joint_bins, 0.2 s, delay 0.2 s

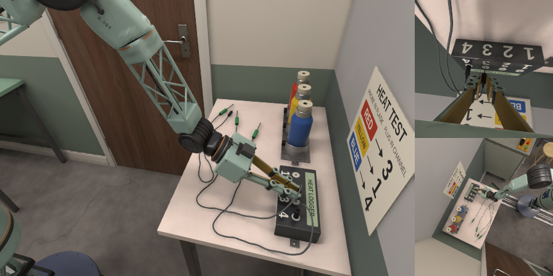R joints -28 63 98 -140 45 167, 1032 348 112, 87 -6 -48, 8 100 1, 14. Torso joints 257. Camera 945 -158 731, -24 73 -64, 96 26 -7

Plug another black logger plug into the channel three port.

128 129 128 128 128 128 0 128
